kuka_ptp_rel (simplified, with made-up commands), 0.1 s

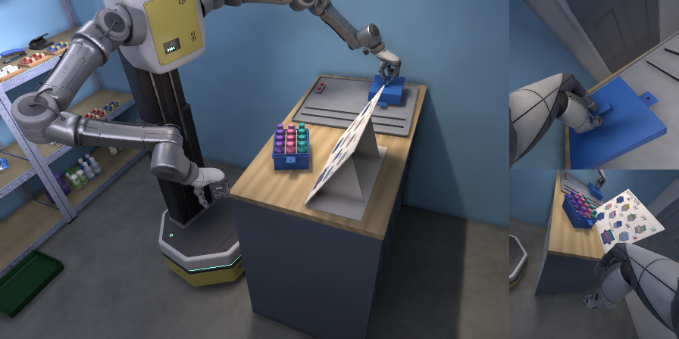R joints 35 72 -55 108 94 -43 -39, 551 -324 957, 0 0 -100, 34 94 0, 31, tips 13 18 134, 16 83 135, 7 47 80, -11 44 71. L joints 51 68 -117 41 25 16 105, 633 739 906, 0 0 -100, -96 -28 0, 1, tips 16 -37 134, 17 -61 136, 7 -47 77, -11 -43 68. Torso joints 884. Base. Camera 1210 -821 1700, -54 56 -62, 77 63 -11

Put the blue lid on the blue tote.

R: PTP_REL {A1 0.03, A2 -0.06, A3 -0.01, A4 -0.09, A5 0.03, A6 -0.04, A7 -0.04}
L: PTP_REL {A1 2.96, A2 3.24, A3 -0.59, A4 8.14, A5 -2.16, A6 -5.23, A7 1.36}
L: GRIP(0.0)
L: SET_middle({middle_x 0.0, middle_y 0.0, middle_z -1.5})
